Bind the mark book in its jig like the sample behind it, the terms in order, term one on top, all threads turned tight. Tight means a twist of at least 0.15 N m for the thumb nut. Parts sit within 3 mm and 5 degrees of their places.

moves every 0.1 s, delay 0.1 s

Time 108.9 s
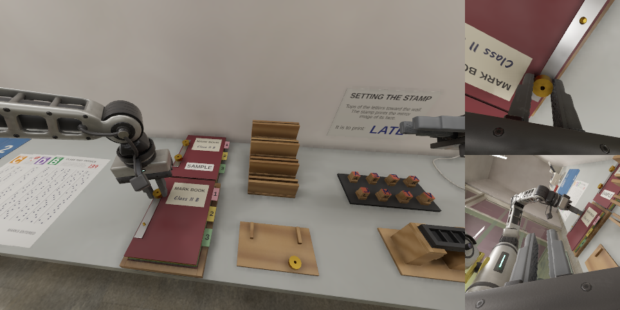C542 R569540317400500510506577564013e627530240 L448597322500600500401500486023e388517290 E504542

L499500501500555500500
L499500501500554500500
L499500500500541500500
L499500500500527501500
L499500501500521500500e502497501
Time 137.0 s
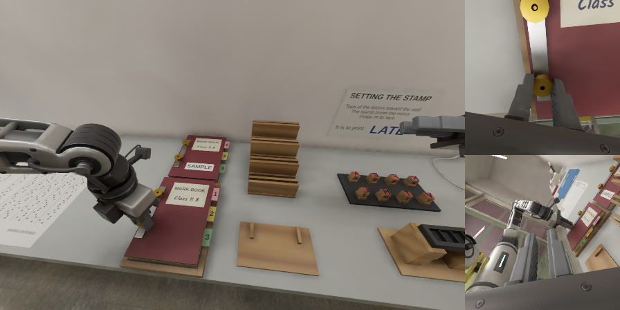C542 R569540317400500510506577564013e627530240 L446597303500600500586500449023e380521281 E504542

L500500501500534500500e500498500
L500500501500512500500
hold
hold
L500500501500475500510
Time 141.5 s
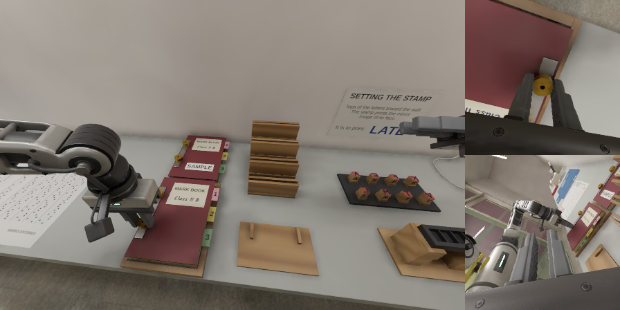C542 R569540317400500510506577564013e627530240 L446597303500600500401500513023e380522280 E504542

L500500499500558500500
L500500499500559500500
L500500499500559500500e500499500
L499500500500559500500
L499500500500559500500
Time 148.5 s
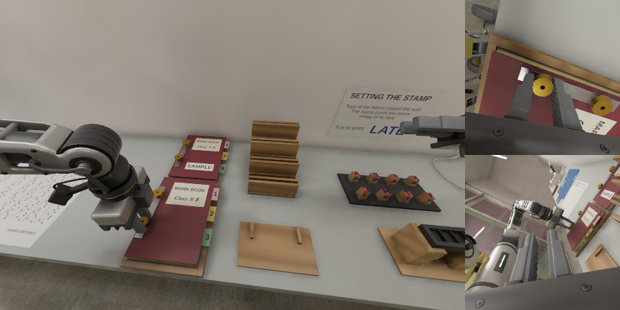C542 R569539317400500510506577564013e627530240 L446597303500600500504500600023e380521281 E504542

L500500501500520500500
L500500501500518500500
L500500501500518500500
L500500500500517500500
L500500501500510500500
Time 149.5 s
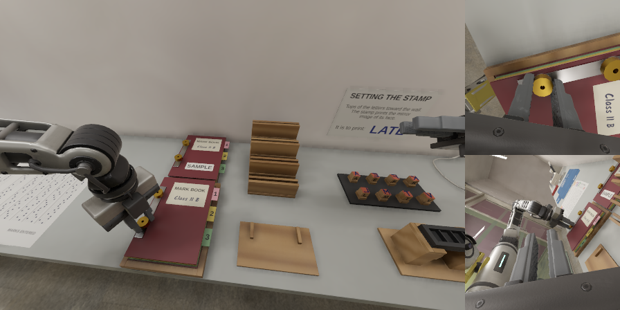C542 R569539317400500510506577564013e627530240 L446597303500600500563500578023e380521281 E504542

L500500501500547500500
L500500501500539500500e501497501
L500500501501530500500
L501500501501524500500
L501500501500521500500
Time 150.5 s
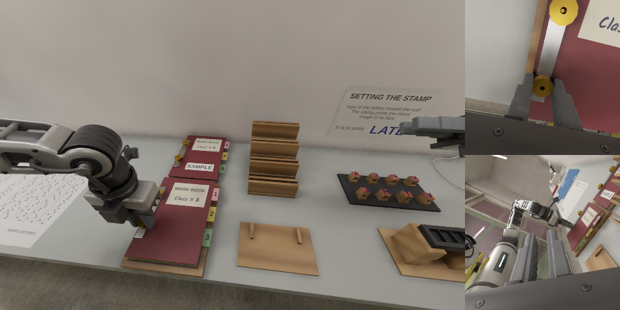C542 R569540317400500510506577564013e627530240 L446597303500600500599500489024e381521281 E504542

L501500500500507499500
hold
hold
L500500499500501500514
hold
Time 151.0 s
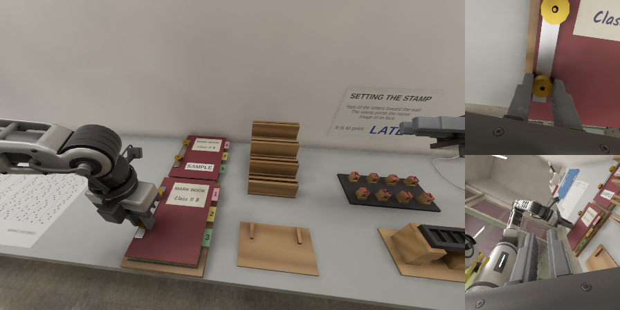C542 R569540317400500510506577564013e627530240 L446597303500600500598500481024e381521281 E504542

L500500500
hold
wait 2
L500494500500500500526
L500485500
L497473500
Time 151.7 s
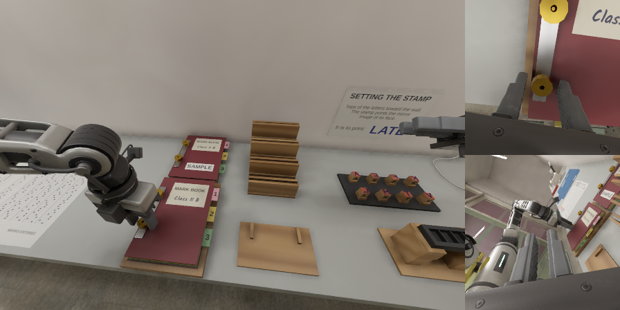C542 R569540317400500510506577564013e627530240 L446596303500600500598500480046e380521281 E504542

L492464500e494487484
L483460499e487492474
L474460499
L469463499
L470468499
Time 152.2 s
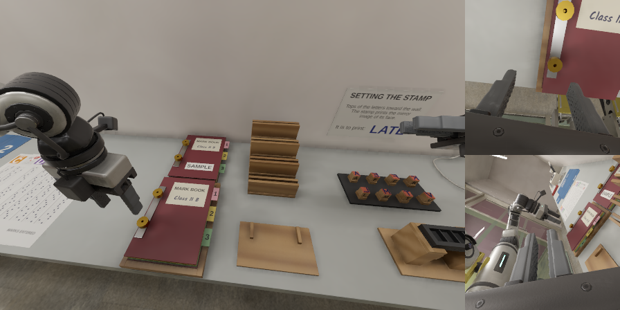C542 R569539317400500510506577564013e627530240 L439577302500600500598500480064e375518269 E504542

L477477499
L485485499
L493493500
hold
hold
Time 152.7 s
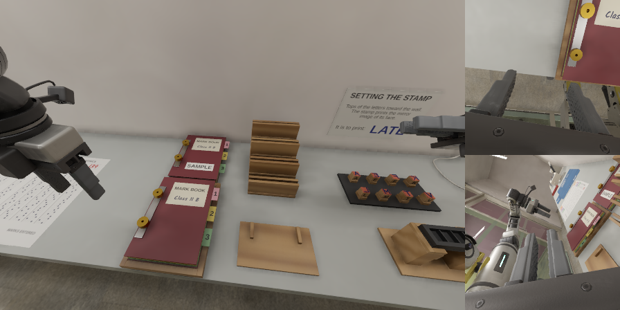C542 R569539317400500510506577564013e627530240 L428566302501600500598499480064e371521260 E504542

hold
hold
hold
hold
hold
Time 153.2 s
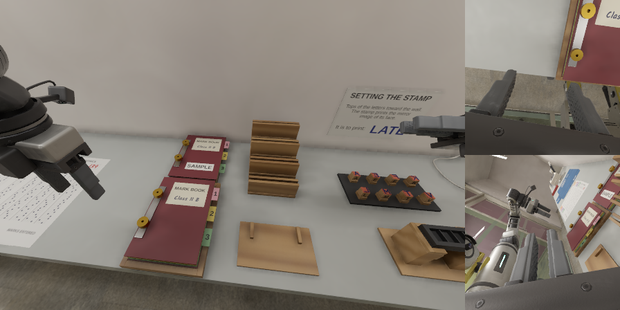C542 R569539317400500510506577564013e627530240 L428566302500600500598500480064e371521260 E504542

hold
hold
hold
hold
hold
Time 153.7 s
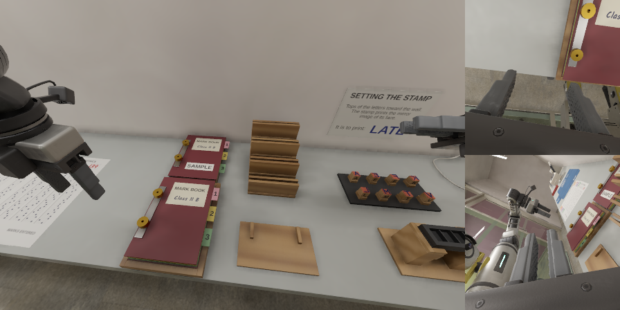C542 R569539317400500510506577564013e627530240 L428566302500600500598500480064e371521260 E504542

done
